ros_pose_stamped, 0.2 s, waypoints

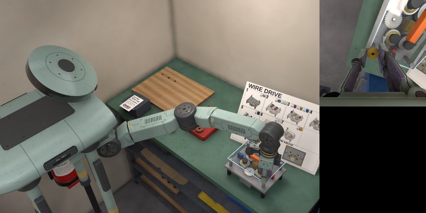R 620 -538 138, 0 0 -100, 90 44 0, 26. Camera -169 -1031 1335, 42 62 -66, 77 -63 -10
pose: {position: {x: 0.6196, y: -0.5377, z: 0.1382}, orientation: {x: -0.527, y: -0.850, z: -0.001, w: 0.002}}
gripper: {position: 0.0258}

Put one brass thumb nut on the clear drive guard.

pose: {position: {x: 0.6197, y: -0.5376, z: 0.1382}, orientation: {x: -0.521, y: -0.854, z: 0.002, w: 0.001}}
gripper: {position: 0.0400}
